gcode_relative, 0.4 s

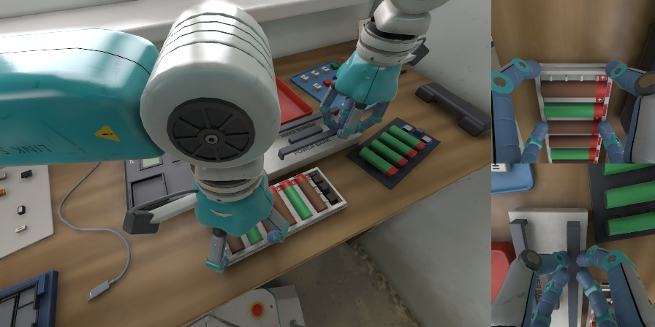R 401 -209 51, 1 0 -100, -91 42 -1, 12, tips 0 -12 122, 13 0 121, 0 13 121, -13 0 121. L 259 -10 25, 1 -2 -100, 45 89 -2, 87, tips 0 50 123, 50 0 123, 0 -50 123, -50 0 123. Base. Head -7 53. Camera 149 -8 311, 59 -7 -80, -12 -99 0

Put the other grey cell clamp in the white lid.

T1 G91 G1 X-1.2 Y0.3 Z-7.2 A0.0 B0.0 C0.0 S0.0
T1 M100 (thumb) 0.0 -1.1 1.6
T1 M100 (index) 0.6 0.0 2.0
T1 M100 (middle) 0.5 0.6 2.0
T1 M100 (ring) -0.6 0.0 2.0
T2 G91 G1 X0.0 Y0.0 Z0.0 A0.0 B0.0 C0.0 S85.7
T2 M100 (middle) 0.0 1.1 0.3
T2 M100 (ring) 1.8 0.0 -0.1
